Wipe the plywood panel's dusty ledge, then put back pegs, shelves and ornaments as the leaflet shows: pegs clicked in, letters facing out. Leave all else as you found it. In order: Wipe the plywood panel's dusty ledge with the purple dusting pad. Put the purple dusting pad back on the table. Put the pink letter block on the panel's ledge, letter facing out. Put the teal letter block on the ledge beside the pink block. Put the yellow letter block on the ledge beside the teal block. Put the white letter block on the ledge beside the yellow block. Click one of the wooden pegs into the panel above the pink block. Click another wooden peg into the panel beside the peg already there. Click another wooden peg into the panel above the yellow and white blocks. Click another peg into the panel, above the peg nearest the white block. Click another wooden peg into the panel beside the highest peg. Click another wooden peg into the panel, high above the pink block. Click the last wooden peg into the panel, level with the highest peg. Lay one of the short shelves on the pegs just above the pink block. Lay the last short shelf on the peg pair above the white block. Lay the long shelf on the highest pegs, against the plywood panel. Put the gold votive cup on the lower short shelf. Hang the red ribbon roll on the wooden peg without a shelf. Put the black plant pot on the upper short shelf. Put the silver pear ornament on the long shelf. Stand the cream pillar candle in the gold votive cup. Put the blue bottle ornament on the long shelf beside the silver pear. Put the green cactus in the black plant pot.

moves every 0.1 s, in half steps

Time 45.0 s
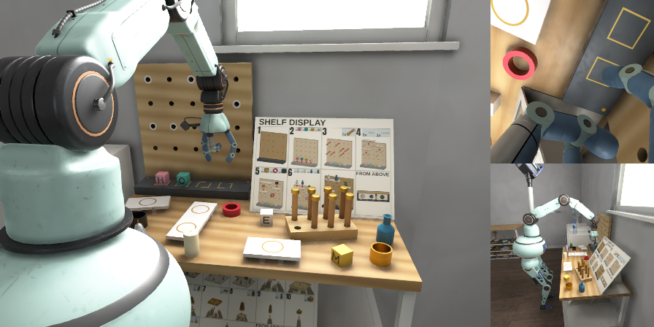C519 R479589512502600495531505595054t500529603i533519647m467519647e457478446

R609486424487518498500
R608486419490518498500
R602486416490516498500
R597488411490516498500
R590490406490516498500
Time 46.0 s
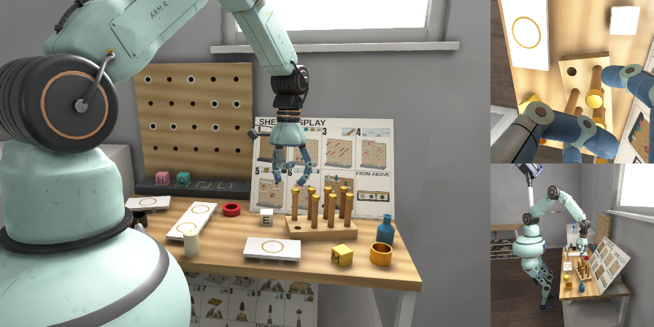C519 R526587459495598481560519578054t500529602i533519647m467519647e485466426

R554540388504522504500
R555552389510526499500
R561558398517530492500
R570556408520536484500
R577546418521538478500
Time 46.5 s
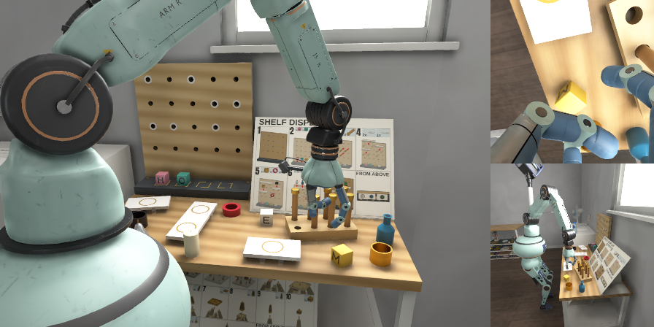C519 R543601432497600496581505559054t500529603i533519647m467519647e499467413

R565532438518532478500
R544518459511524482500
R523506481
R507502496502504496500
hold
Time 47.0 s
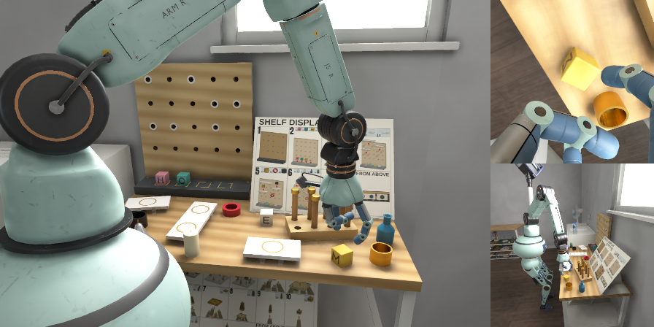C519 R551605424507600503588492546054t500529603i533519647m467519647e505468406

hold
R497514503500502500500
R496530504500506500500
R498540504
R501540501500502500500
